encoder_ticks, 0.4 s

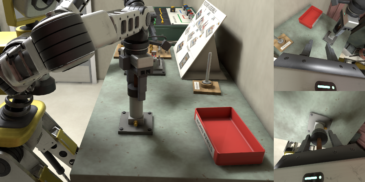R joints -53 137 71 117 -63 86 -137, 359 -153 114, 0 -1 -100, 42 -91 0, 60. L joints 146 47 -126 120 -42 33 -16, 401 43 213, 29 -71 -64, -93 -38 0, 44. Torso joints 330. Base. Camera 350 -852 466, 1 89 -45, 100 -2 0
1448,3603,2857,3381,1332,3023,492,60,3713,2579,618,3419,1572,2420,1864,44,330,0,0,2048

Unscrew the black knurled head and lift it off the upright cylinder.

1514,3622,2778,3379,1371,2976,1089,60,3714,2580,618,3418,1573,2421,1864,44,329,0,0,2048
